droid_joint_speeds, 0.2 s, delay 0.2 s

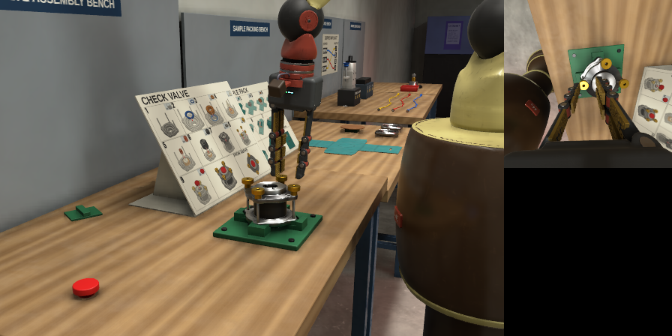R joints -8 -3 43 114 -12 24 131, 427 35 145, 6 -8 -100, 93 -37 8, 34. Torso joints 325. Base. Camera 424 966 390, 8 -96 -26, -100 -8 0

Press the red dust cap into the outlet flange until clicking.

[-0.66, -0.15, 0.62, -0.52, -1.61, 0.57, 0.80, 0.74, 0.000, 0.000, 0.000, 0.00]
